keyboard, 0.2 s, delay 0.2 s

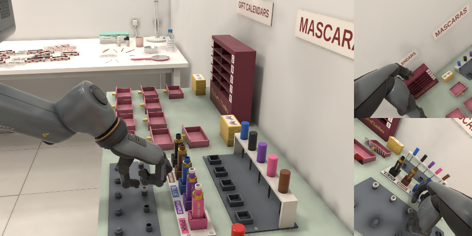R -65 426 638, 0 100 0, 99 0 16, 12, tips 18 26 108, 26 66 109, 6 44 75, -13 40 67. L -25 56 1043, 0 100 0, -99 0 -12, 96, tips 17 13 122, 29 -106 123, 6 -107 125, -18 -107 121. Base. Camera 448, 0 39 92, 100 0 0

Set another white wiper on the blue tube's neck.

R> f7
